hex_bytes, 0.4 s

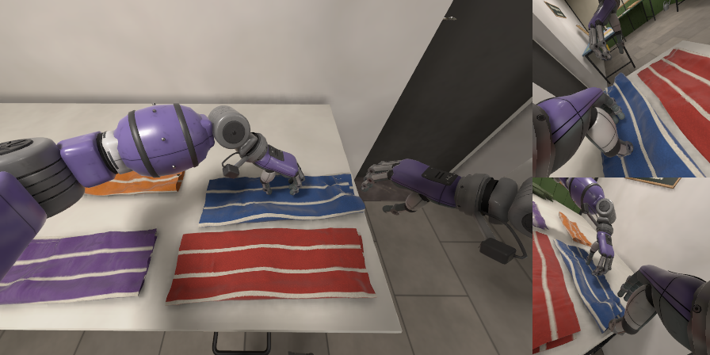R 240 373 239, -20 95 24, -61 -31 73, 45, tips 15 17 125, 21 77 126, 4 77 126, -12 77 122. L 37 440 303, 2 100 -2, -100 2 -7, 45, tips 14 -17 125, 21 -77 125, 4 -77 125, -13 -77 122. Base. Head 0 52. Camera 1280, 0 79 62, 100 0 0

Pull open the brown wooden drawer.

8008008008008008008938008008008008008008008008008008008008027DF7FF8008008006F18018368007FB7CD8007FD7C68017FF7C9802800800800800800
